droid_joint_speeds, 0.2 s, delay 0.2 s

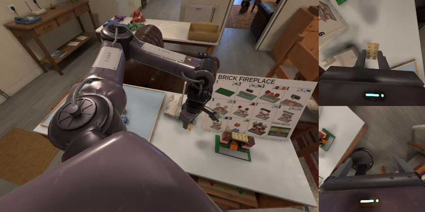R joints -23 141 33 102 -77 42 138, 472 -303 352, 3 -2 -100, -10 -100 1, 110. L joints 95 60 -104 119 -80 -2 65, 400 248 104, -1 0 -100, -99 -12 1, 31. Torso joints 769. Base. Head 54 50. Camera 101 62 635, 37 51 -77, 81 -59 0

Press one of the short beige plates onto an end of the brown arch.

[0.00, 0.01, 0.00, -0.01, -0.01, 0.01, -0.01, 0.00, 0.29, -0.89, -0.32, -0.63, 0.29, 0.43, 0.69, 1.00, -0.004, 0.000, 0.000, 0.00, 0.00, 0.00]
